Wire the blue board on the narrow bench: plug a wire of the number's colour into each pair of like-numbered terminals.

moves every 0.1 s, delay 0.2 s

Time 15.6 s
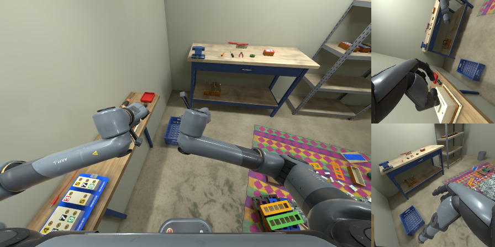C548 R509603356458570558588516545071t517487622i529605624m506544575r487540567e585599289 L448602345460585535453514413009t517472608i526435609m506456575r487460567e381574257 E500548

B518500500
hold
B501500502
B499500507
B500500513
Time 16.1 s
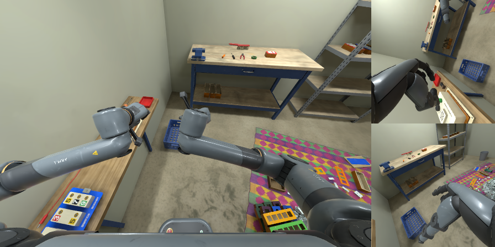C548 R509603356458570558588516545071t517487622i529605624m506544575r487540567e585599289 L448602345460585535453514413009t517472608i526435609m506456575r487460567e381574257 E500548

B500500520
B500500525
R499500501 B500500530
R499499499 L499499498 B500500534
L499499498 B500500539
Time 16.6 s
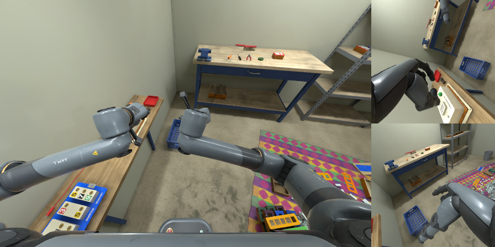C548 R509603356458570558588516545071t517487622i529605624m506544575r487540567e585599290 L448601345460585535453514413009t517472608i526435609m506456575r487460567e380574258 E500548

R499500499 B500500543
B500500548
B500500552
B500500557
L499500499500499500500 B500500561
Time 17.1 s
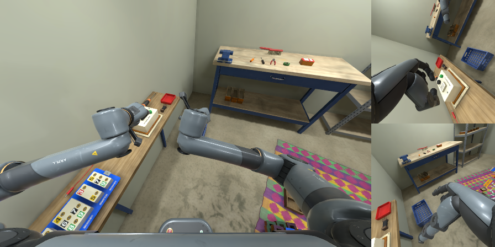C548 R508602356458570558588516545071t517487622i529605624m506544575r487540567e585599290 L448601345460585535453514413009t517472608i526435609m506456575r487460567e380574258 E500548

B500500565
R499500500 B500500568
B500500572
B500500575
B500500578
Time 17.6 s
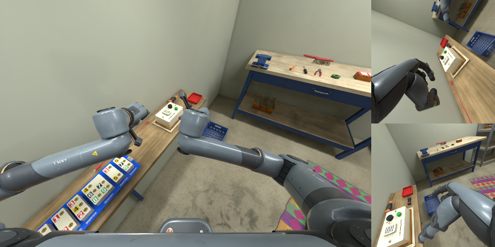C548 R508602356458570558588516545071t517487622i529605624m506544575r487540567e584599290 L448602345460585535454514412009t517472608i526435609m506456575r487460567e380574258 E500548

B500500580
B500500583
B500500584
B500500587
B500500588
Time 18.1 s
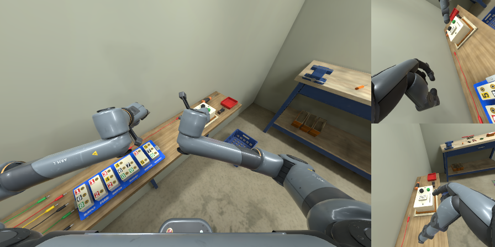C548 R508602356458570558588516545071t517487622i529605624m506544575r487540567e584599290 L448602345460585535454514412009t517472608i526435609m506456575r487460567e380574258 E500548

B500500588
B500500588
L500499499 B500500589
B500500589
B500500588
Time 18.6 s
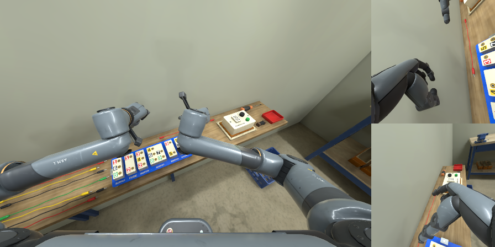C548 R508603356458570558588516545071t517487622i529605624m506544575r487540567e585599290 L448602345460585535454514412009t517472608i526435609m506456575r487460567e381574258 E500548

B500500587
B500500586
B500500584
B500500583
B500500581
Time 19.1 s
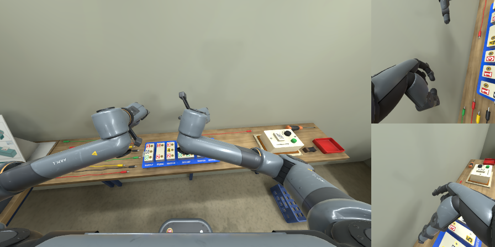C548 R508603356458570558588516545071t517487622i529605624m506544575r487540567e584599290 L448601345460585535454514412009t517472608i526435609m506456575r487460567e380574258 E500548

B500500578
B500500574
L501500500 B500500572
B500500569
B500500565
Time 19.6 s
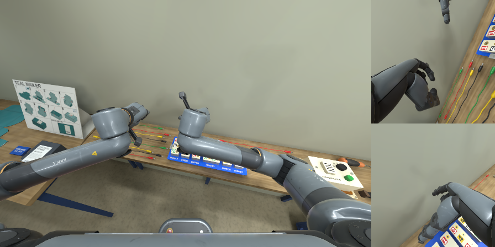C548 R508602356458570558588516545071t517487622i529605624m506544575r487540567e585599290 L448601345460585535454514412009t517472608i526435609m506456575r487460567e380574258 E500548

B500500560
B500500556
B500500552
B500500548
R501500500 B500500543
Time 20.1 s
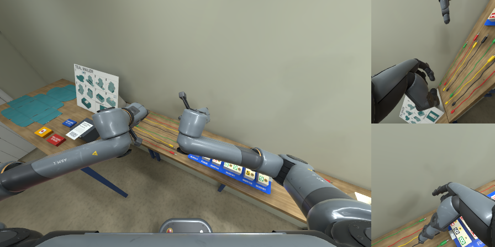C548 R508602356458570558588516545071t517487622i529605624m506544575r487540567e585599290 L448601345460585535454514412009t517472608i526435609m506456575r487460567e381574258 E500548

L501500500 B500500538
B500500533
B500500527
R501500500 B500500522
B500500517
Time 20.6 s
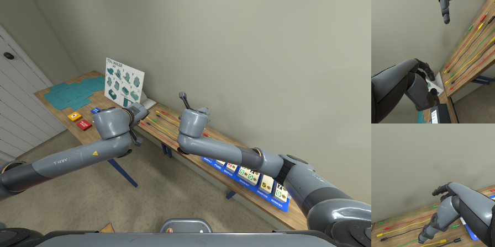C548 R508603356458570558588516545071t517487622i529605624m506544575r487540567e585599290 L448602345460585535454514412009t517472608i526435609m506456575r487460567e381574258 E500548

R502499499 L501499501 B500500512
B500500507
R501500500 L501500500
hold
L501500499500501500500
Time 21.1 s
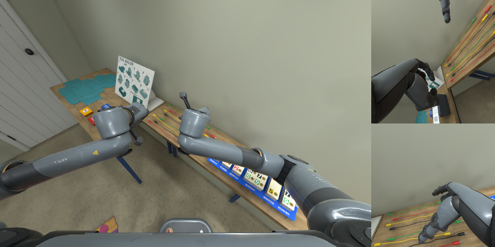C548 R509602356458570558588516545071t517487622i529605624m506544575r487540567e585599290 L448601345460585535454514412009t517472608i526435609m506456575r487460567e381574258 E500548

hold
hold
R500503502t500502501i499494502 L498504506t500501500
R501506505t500507502i499487502 L496510513
R501510508t500511502i499485499 L494516522500501500500
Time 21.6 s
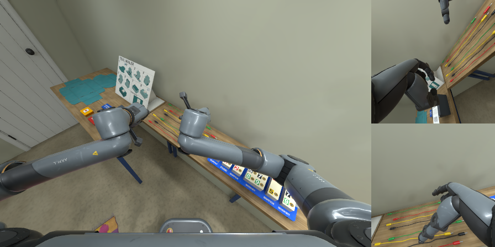C548 R509602356458570558588516545071t517487622i529605624m506544575r487540567e585599290 L449601345460585535453514413009t517472608i526435609m506456575r487460567e381574258 E500548

R501513511t500511501i499489497 L492521529
R502517514t500511498i499491490 L490526535500502500500
R503519516t500510493i499489486 L488529539
R503522518t500511487i499489488e502499499 L487532542500502500500
R503524519t500511486i499490494e501499500 L487532542
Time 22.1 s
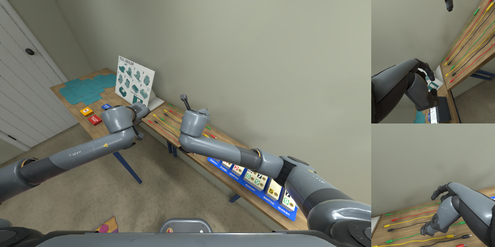C548 R509608361458570558588516545047t517501624i527586621m506544575r487540567e585600289 L445611358461585535452514413010t517472608i526435609m506456575r487460567e383578261 E500548

R503523519t500510490i499490498 L488531542501502500500
R502521517t500510495i499494499 L488531541
R501517514t500510499i499495500 L488527537
R501514511t500506500i500498499m500500499 L490523532501501500500
R501510508t501507498i499490496m500500497r500500498 L493517524
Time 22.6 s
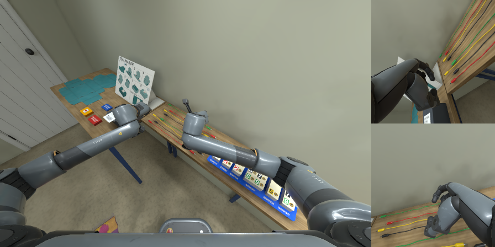C548 R510620371458570558588516545021t517518608i526569609m506544575r487540567e585600289 L438628380461585536449513415010t517472608i526435609m506456575r487460567e391586270 E500548

R502507505t500499500i500497500m500500499r500501500 L495512516500501500500
R501504502t500501500m500500501r500500501 L498505509
Rt499501501r500500501
Rt500502499i500498499 L501500500
R501499500t501510496i499490495m500500497r500500497
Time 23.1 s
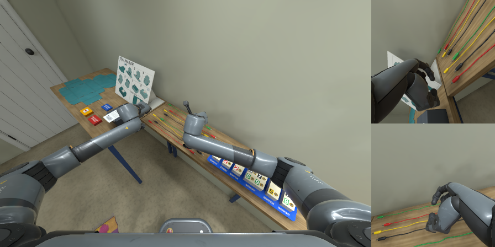C548 R511626375458570558588516545012t517525607i525563608m506544574r487540567e584601289 L434636391462585536448513415010t517472608i526435609m506456575r487460567e396589276 E500548

Rt500501500i500501500m500499500r500500499 Lt500502500i500497500
Rm500500501 L502504501502500501500t500503500
Rr500500501 L505509503504499504500
Rr500500501 L507516506507497507500
R500500500 L510521507509497509500
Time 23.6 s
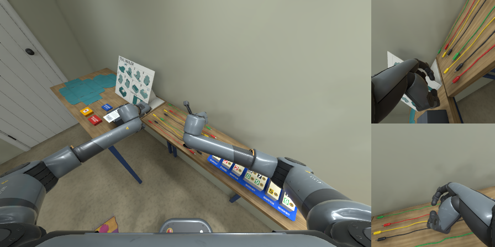C548 R511626375458570558588516545006t517530607i525562608m506543574r487540566e584601289 L434637392461584538448514416012t517474608i526433609m506456575r487460567e397590276 E500548

L511527507509497510500e525523502
L510529507509497509500e526521503
L507526504506498506500
L503518502503499503500
L501508500
